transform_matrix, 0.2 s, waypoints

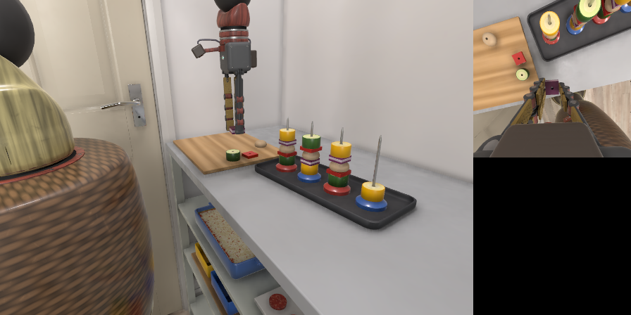R 447 -75 140, 1 1 -100, -55 -84 -1, 30. Camera -20 -510 279, 69 65 -33, 68 -74 -3
matrix: 0.836 -0.548 0.012 0.447 -0.548 -0.836 0.010 -0.075 0.005 -0.015 -1.000 0.140; gripper: 0.030

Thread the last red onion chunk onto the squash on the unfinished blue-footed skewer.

matrix: 0.868 -0.496 0.009 0.456 -0.496 -0.868 0.001 -0.128 0.007 -0.006 -1.000 0.165; gripper: 0.026
